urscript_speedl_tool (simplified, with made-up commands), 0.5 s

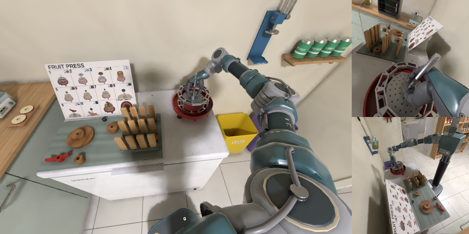R 96 488 556, -6 96 -27, -99 -1 17, 23, tips 14 28 124, 23 66 125, 6 67 125, -10 43 56, -22 42 51. Base. Camera 613, 0 77 63, 100 0 0

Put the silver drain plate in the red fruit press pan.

speedl(in_tool([-0.002, -0.001, 0.008, 0.00, 0.00, 0.00]), a=5)
rq_move(192)
set_thumb([-0.003, -0.040, 0.012])
set_index([0.003, 0.021, 0.005])
set_middle([0.000, 0.022, 0.007])
set_ring([0.000, 0.000, 0.000])
set_little([0.000, 0.000, 0.000])
set_base([0.000, 0.000, 0.000])
